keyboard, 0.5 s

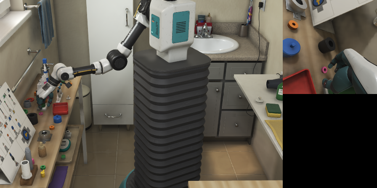R -532 991 1843, -18 97 18, -70 1 -72, 19, tips 15 23 124, 15 70 126, 6 44 74, -10 40 66, -22 39 60. Base. Camera 1040, 0 44 90, 100 0 0

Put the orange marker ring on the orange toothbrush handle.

> a6 f19 w7
